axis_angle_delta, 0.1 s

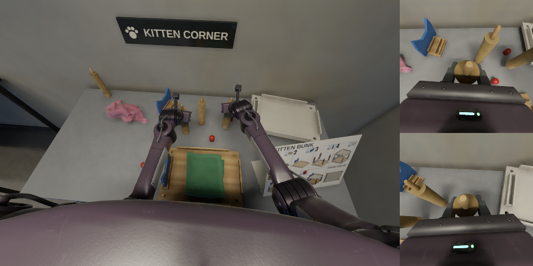R 707 -91 220, 69 13 -71, 18 -98 0, 43. L 645 140 212, 70 -10 -71, -14 -99 1, 43. Base. Camera 126 7 878, 52 5 -85, 10 -100 0

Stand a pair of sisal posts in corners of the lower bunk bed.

right position: -1.5 -0.6 0.9; rotation: 0.01 0.12 0.99 0.5; gripper: 3.3
left position: -0.8 0.4 1.3; rotation: 0.07 -0.66 -0.75 0.7; gripper: 3.3
base: 0.0 0.0 0.0
